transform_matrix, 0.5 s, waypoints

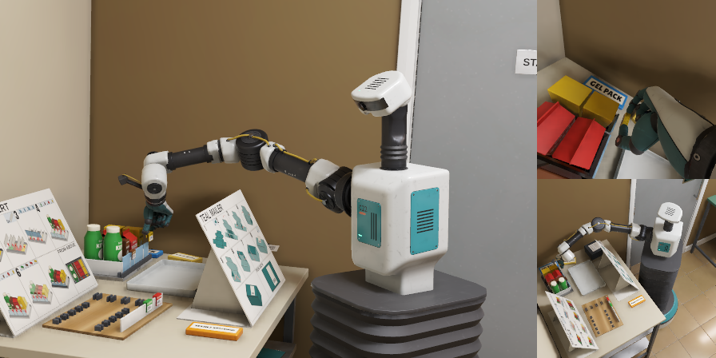R 320 -755 955, 12 -12 -98, -69 -72 0, 14, tips 18 26 107, 18 67 108, 6 45 63, -11 43 56, -22 42 50. Base. Camera 1263 1304 1470, -55 -82 -14, -83 55 5
matrix: 0.709 -0.695 0.123 0.320 -0.683 -0.719 -0.124 -0.755 0.175 0.004 -0.985 0.955; gripper: 0.014; thumb: 0.018 0.026 0.107; index: 0.018 0.067 0.108; middle: 0.006 0.045 0.063; ring: -0.011 0.043 0.056; little: -0.022 0.042 0.050
base: 0.000 0.000 0.000

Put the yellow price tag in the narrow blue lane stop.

matrix: 0.710 -0.687 0.155 0.325 -0.673 -0.727 -0.136 -0.760 0.206 -0.008 -0.979 0.943; gripper: 0.000; thumb: 0.018 0.031 0.105; index: 0.018 0.061 0.106; ring: -0.010 0.043 0.056
